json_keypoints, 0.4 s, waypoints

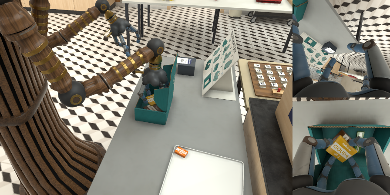R 563 11 93, 0 -1 -100, 87 49 -1, 80, tips 0 -49 178, 46 0 178, 0 51 178, -44 0 178. L 448 420 212, 55 5 -83, -83 13 -54, 61, tips 0 41 179, 146 0 157, 0 -40 179, -146 0 158. Base. Camera 485 -975 841, 3 80 -60, 100 -4 0
{"right": {"points": [563.3, 11.5, 213.1, 519.2, -13.8, 93.5, 606.5, 34.8, 92.8], "thumb": [0.0, -49.0, 178.5], "index": [45.8, -0.1, 178.3], "middle": [-0.3, 50.6, 178.3], "ring": [-43.7, -0.1, 178.3]}, "left": {"points": [381.4, 414.2, 311.3, 414.2, 425.7, 189.4, 481.5, 414.8, 233.6], "thumb": [0.0, 40.7, 178.9], "index": [146.4, 0.2, 157.1], "middle": [0.2, -40.2, 179.1], "ring": [-145.5, -0.1, 157.8]}, "base": [0.0, 0.0, 0.000]}

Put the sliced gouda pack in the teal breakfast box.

{"right": {"points": [564.1, 9.7, 208.5, 527.0, -11.2, 88.5, 601.3, 30.2, 88.5], "thumb": [0.0, -41.8, 176.6], "index": [34.8, 0.0, 175.2], "middle": [-0.2, 39.9, 175.4], "ring": [-32.5, 0.0, 174.6]}, "left": {"points": [380.2, 414.8, 311.5, 413.0, 426.2, 189.7, 480.3, 415.4, 233.8], "thumb": [0.0, 40.6, 179.0], "index": [147.0, 0.2, 156.8], "middle": [0.3, -40.6, 179.2], "ring": [-145.5, 0.0, 157.8]}}
